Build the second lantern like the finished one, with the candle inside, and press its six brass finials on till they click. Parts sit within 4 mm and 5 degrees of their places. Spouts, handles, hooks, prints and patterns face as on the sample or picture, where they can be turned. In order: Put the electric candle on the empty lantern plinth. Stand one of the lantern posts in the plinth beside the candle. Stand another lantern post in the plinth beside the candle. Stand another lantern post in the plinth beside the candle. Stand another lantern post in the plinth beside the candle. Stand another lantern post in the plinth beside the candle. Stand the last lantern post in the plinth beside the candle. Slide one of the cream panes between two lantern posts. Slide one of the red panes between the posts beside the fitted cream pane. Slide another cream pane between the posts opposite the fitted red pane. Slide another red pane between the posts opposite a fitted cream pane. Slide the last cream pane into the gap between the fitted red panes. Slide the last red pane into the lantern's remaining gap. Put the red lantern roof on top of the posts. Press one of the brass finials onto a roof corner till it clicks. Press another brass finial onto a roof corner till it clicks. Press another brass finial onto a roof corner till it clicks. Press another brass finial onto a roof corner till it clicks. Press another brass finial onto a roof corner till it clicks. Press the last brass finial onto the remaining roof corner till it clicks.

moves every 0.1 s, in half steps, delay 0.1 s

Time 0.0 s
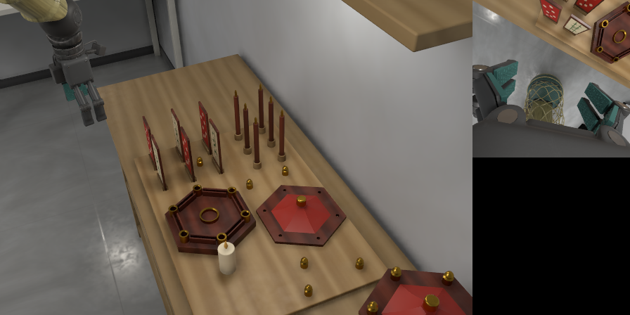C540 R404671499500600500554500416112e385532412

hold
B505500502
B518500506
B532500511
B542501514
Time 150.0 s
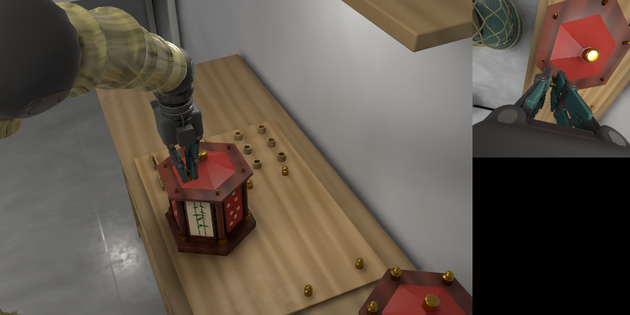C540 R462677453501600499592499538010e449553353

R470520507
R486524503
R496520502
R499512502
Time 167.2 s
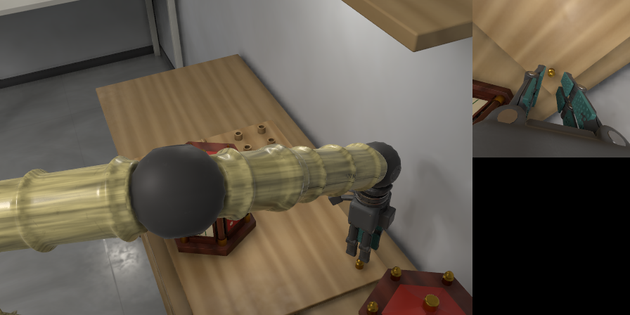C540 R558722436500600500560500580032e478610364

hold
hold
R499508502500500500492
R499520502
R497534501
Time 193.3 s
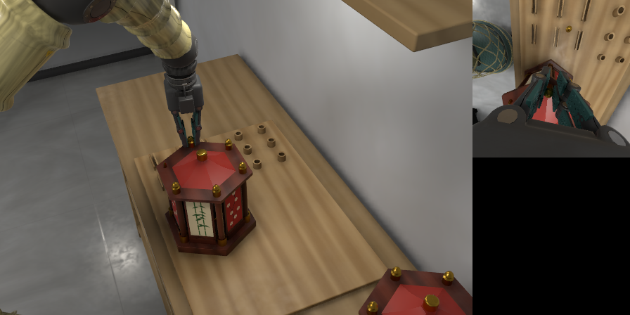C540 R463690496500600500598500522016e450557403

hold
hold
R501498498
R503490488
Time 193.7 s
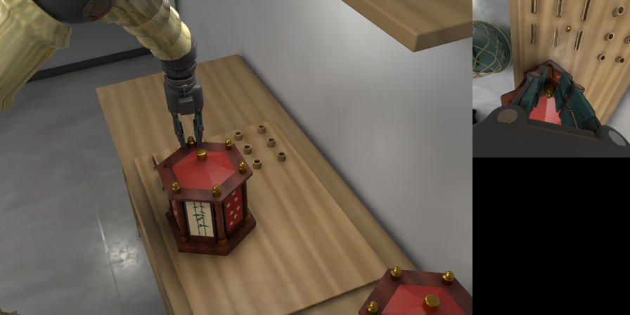C540 R463690496501600500598499522026e450557403

R503482476
R504484479
R502492489
hold
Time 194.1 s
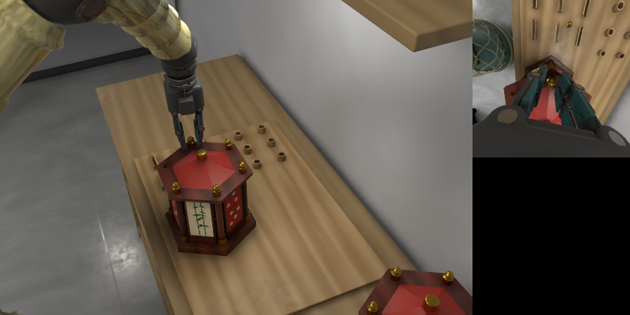C540 R464687492501600500598499522026e449555399

R499500502
R497500501499500502474
hold
R500500500500500500500
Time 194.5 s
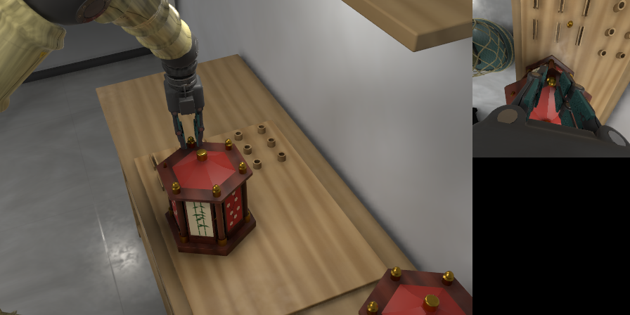C540 R464687492500600500598500522011e449555399

hold
hold
R499508502
R499518502
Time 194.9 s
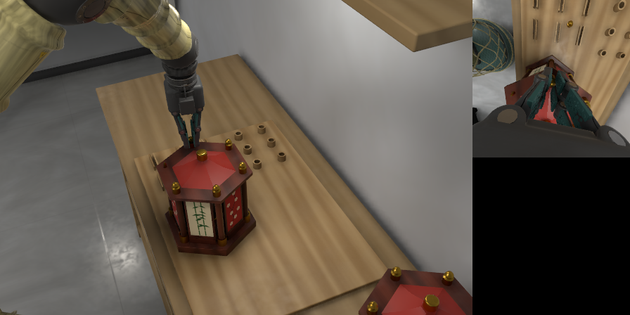C540 R464687492500600500598500522010e449555399

R500528500
R501538498e509518512
R501538498e510518511
Re509516512
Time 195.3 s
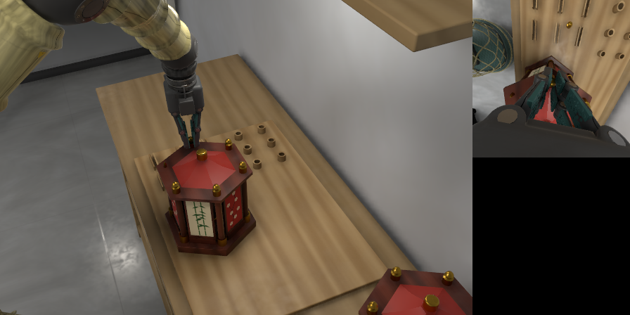C540 R464688493501600501598499522010e450556399

R501528498
R501516498
R499506497
R499498497
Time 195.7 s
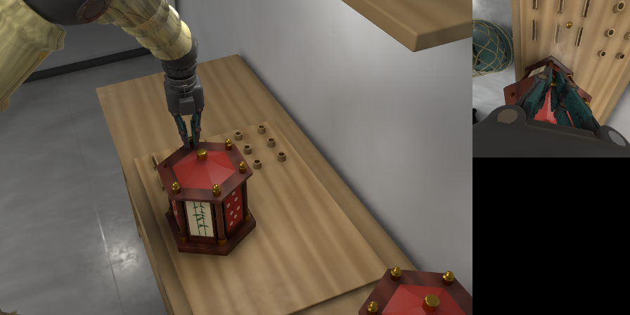C540 R464688493500600500598499522010e449555399

R499496497
R500494500
hold
hold
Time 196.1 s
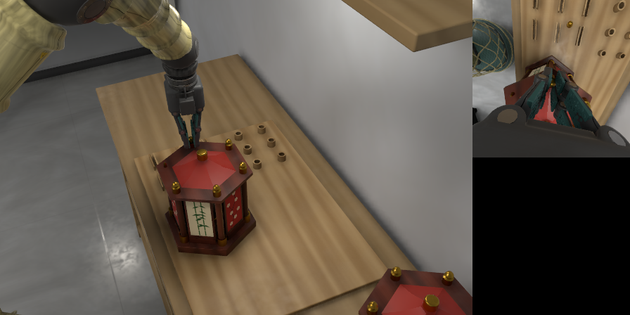C540 R464688492500600500598500522010e449555399

hold
hold
hold
R498494499
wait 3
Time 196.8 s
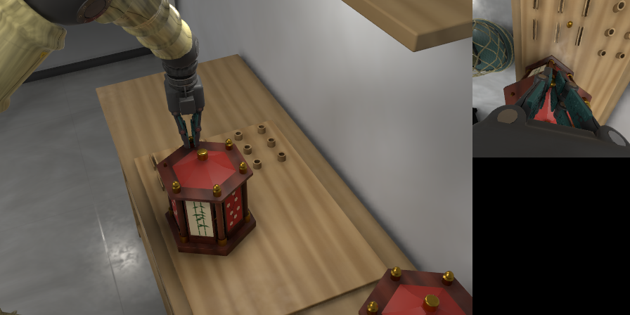C540 R464687492500600500598500522010e449555399

R498502499
R498508499
R498508499
R500508500498500499518
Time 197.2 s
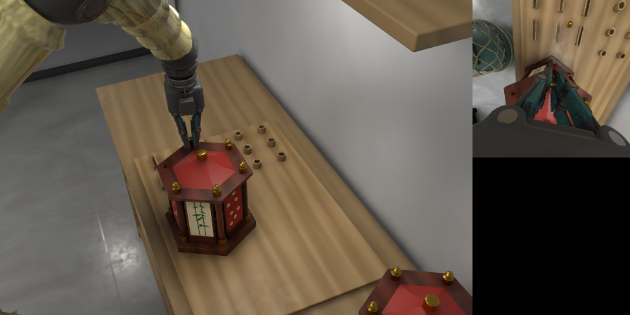C540 R464688492501600500598499522010e449555399

hold
hold
hold
hold
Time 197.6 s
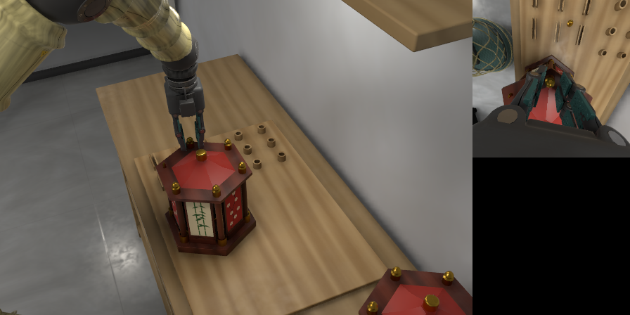C540 R464689492501600500598499522028e449555400

R497490501e503502490
R497478501e499496486
R500460500
R500444504500498500504
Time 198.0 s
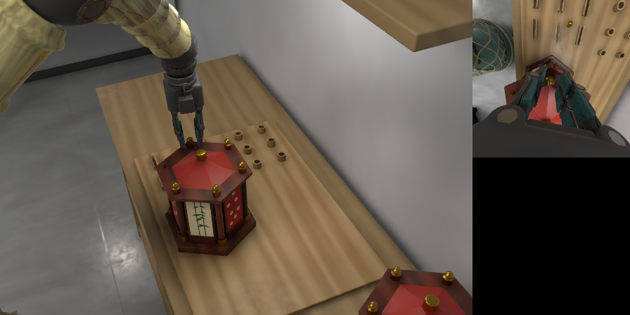C540 R464684492501600500598499522028e449554397

R498448515500496500500
R499464529500492500500
R499488551499486502500
R499510567499482502500
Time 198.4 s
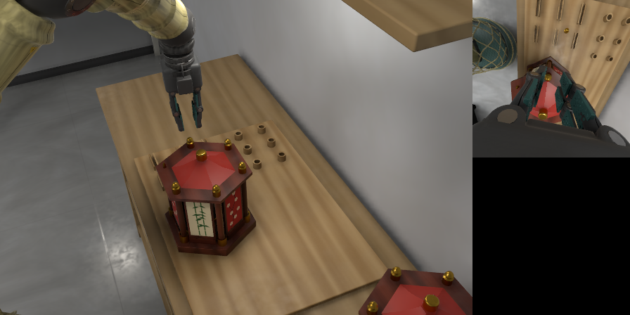C540 R464676498501600499596500528029e447553399

R497536575500480500500e517544564
R498558573501478498500
R498576564502480501500
R499586556502484501500
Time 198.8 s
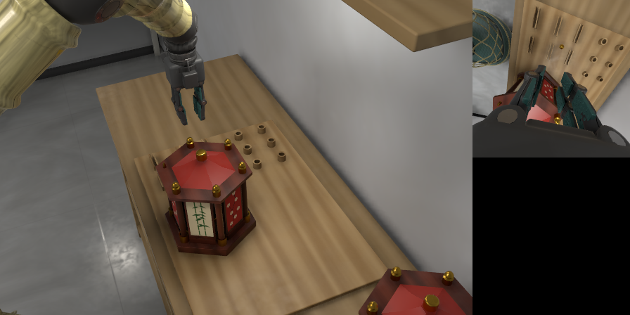C540 R463687514500600499591500542032e451564414

R499592548501486498500
R496592545501488498500e513564559
R497588540503488499500e516566552
R499586532503490499500e511562547
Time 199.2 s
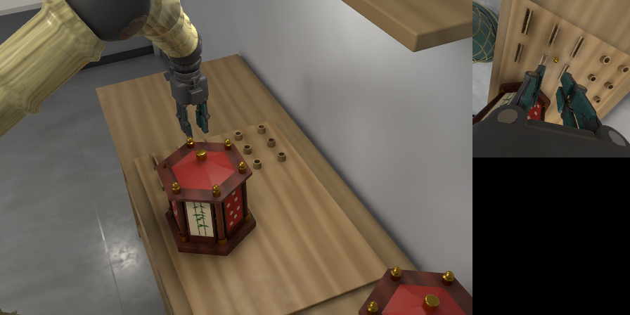C540 R462707524500600499586501551032e454578427

R501574522501494498500e508552537
R497560512
R500540504
R500524500
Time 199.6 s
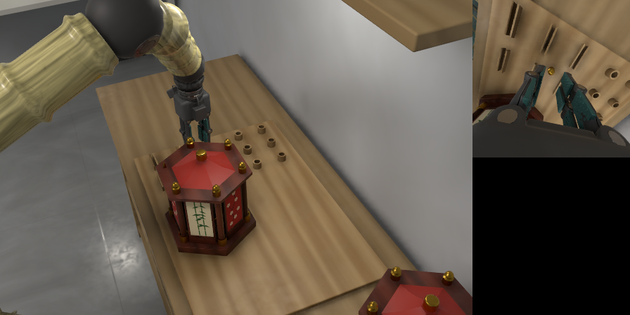C540 R462720527500600499585500553032e455587434

R500510500
R498504499500498500500
hold
hold
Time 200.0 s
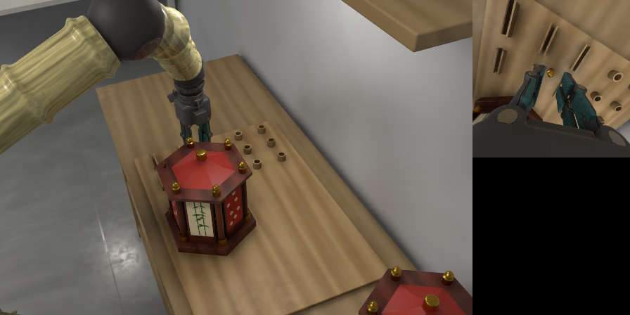C540 R462722527500600500584500554032e455588434

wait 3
R500502500
R500504500
hold
hold
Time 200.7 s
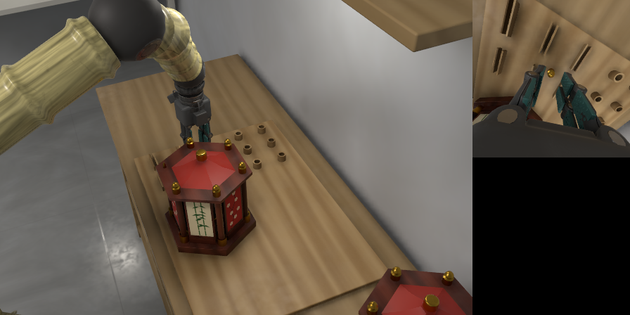C540 R462722527500600500584500554032e455588434

hold
R498508499500500500492
R499518497
R501532498
R500540500502502501500
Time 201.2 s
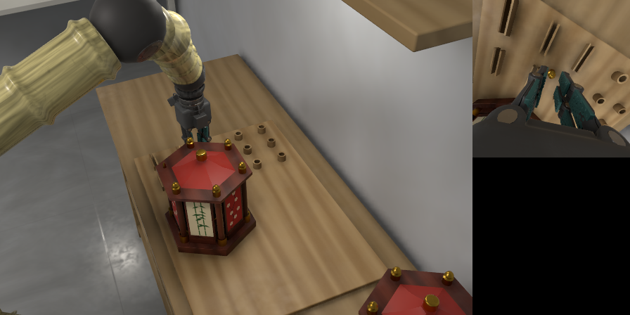C540 R463726527500600499584500554024e456590436

R499538502
R500528500500500500500
R500514500
R500504500
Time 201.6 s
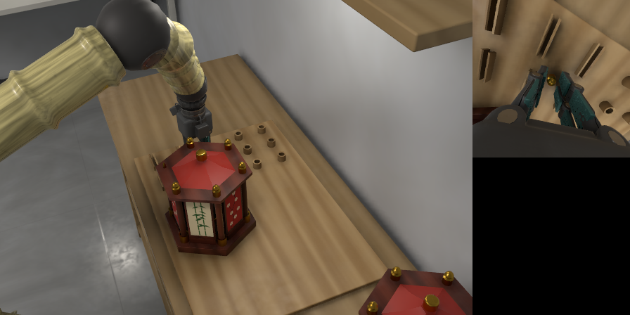C540 R462733527500600500584500554024e456594438

hold
R500500500500500500476
hold
hold
hold
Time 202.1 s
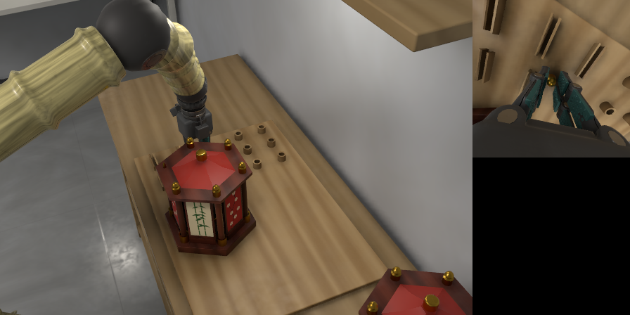C540 R462733527500600500584500554011e456594438

R500498500
R500490500
R498478499
R495456497e500472481
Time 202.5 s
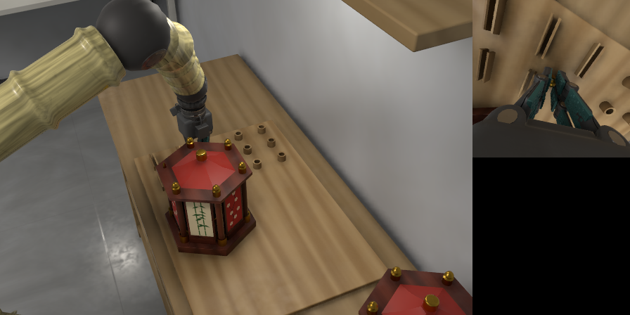C540 R463731527500600500584500554011e456593437

R491436492e498458473
R480424479e491440464
R471418466e486428457
R468416457e487426448
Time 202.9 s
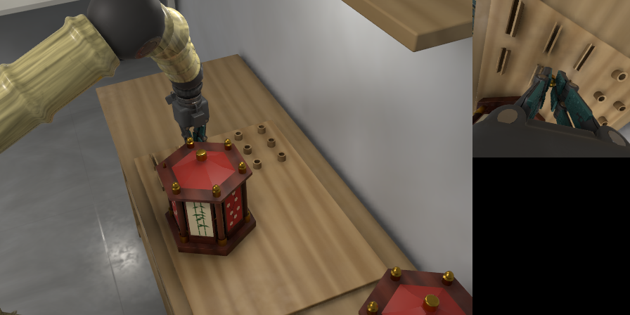C540 R460717524500600500584500554011e454580430

R466418452e488430443
R468422445e485432440
R468424441e485434435
R471426436e487440429
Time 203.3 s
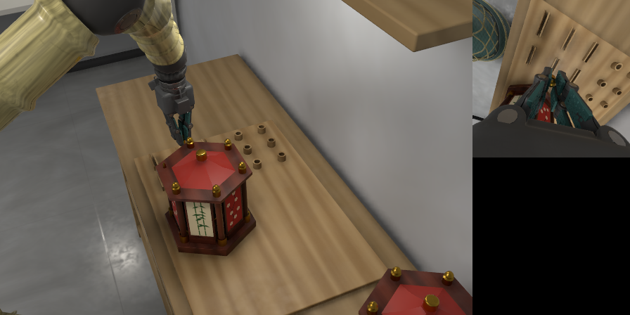C540 R453700512500600500584499554011e451565416

R477432430e486444423
R482442421e487450417
R488450416e490456412
R496460411e494466410
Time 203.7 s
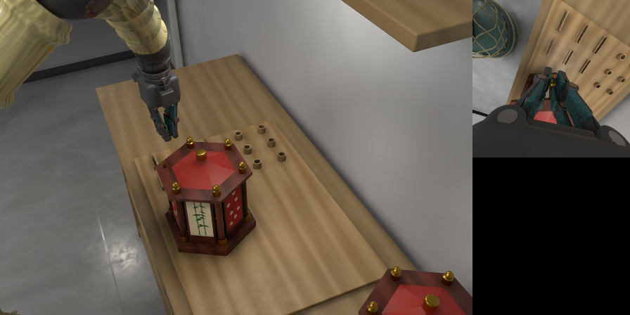C540 R448686496500600500584499554011e448553398

R502470412e495474413
R506478424e495482422
R508484440e498490438
R509496459e500496461
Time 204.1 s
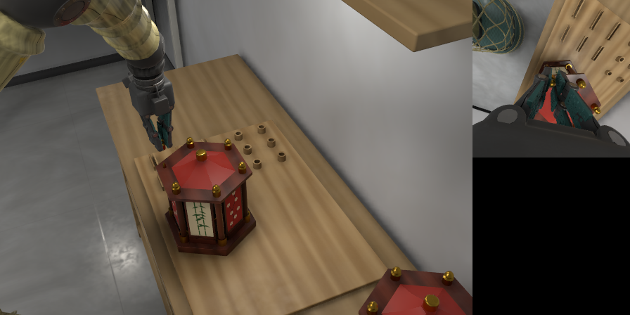C540 R449680479500600500584500554011e447549381

R506508475498500499500e503502483
R502516489
R501516498
R500510500
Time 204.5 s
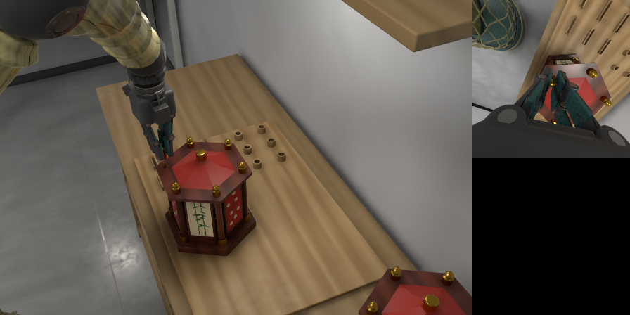C540 R450681474500600500584500554011e448550380

R500504500
hold
hold
hold
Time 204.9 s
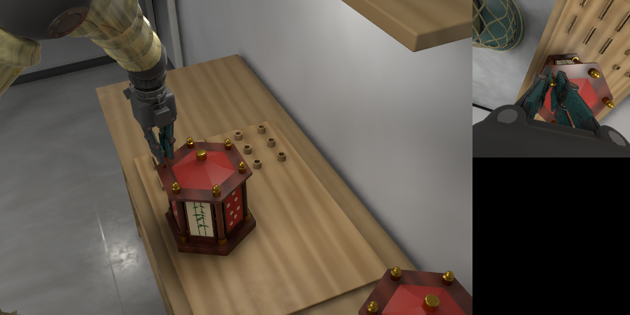C540 R450682474501600500584500554011e448550380

R497502501
R497506501
R497512501
R499514502
R500514500
